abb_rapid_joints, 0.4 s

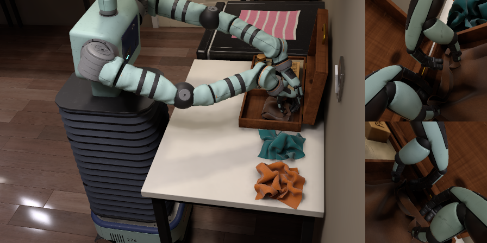R joints 69 9 -29 46 48 -70 34, 685 -33 43, 0 0 -100, 95 31 0, 21, tips 13 23 104, 18 56 105, 3 56 105. L joints 85 18 -76 30 107 -48 -1, 696 40 44, 0 0 -100, -79 61 0, 21, tips 12 -23 105, 18 -57 105, 3 -56 105. Torso joints 243. Base. Camera 699 -1387 1087, -23 75 -62, 97 22 -10
T_ROB_R: MoveAbsJ [68.8,9.4,-28.7,45.7,47.5,-70.4,34.5], vmax, fine, tool0;
T_ROB_R: g_MoveTo 21.0;
T_ROB_R: Set_thumb [12.8,22.6,104.3];
T_ROB_R: Set_index [17.7,56.2,105.5];
T_ROB_R: Set_middle [3.1,56.3,105.4];
T_ROB_L: MoveAbsJ [84.5,17.7,-75.9,30.1,107.1,-47.8,-0.8], vmax, fine, tool0;
T_ROB_L: g_MoveTo 21.4;
T_ROB_L: Set_thumb [12.2,-22.6,104.5];
T_ROB_L: Set_index [18.0,-56.6,105.0];
T_ROB_L: Set_middle [3.3,-56.5,105.1];
Set_torso [242.9];
Set_base [0.0,0.0,0.0];

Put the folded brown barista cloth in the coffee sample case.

T_ROB_R: MoveAbsJ [70.2,10.1,-27.3,47.1,49.0,-74.0,35.2], vmax, fine, tool0;
T_ROB_R: g_MoveTo 22.9;
T_ROB_R: Set_thumb [12.8,20.9,104.2];
T_ROB_R: Set_index [17.7,57.5,105.5];
T_ROB_R: Set_middle [3.1,57.3,105.4];
T_ROB_L: MoveAbsJ [86.1,20.7,-76.1,34.8,106.5,-49.8,3.2], vmax, fine, tool0;
T_ROB_L: g_MoveTo 22.1;
T_ROB_L: Set_thumb [12.2,-21.5,104.5];
T_ROB_L: Set_index [17.9,-56.7,104.9];
T_ROB_L: Set_middle [3.3,-56.6,105.1];
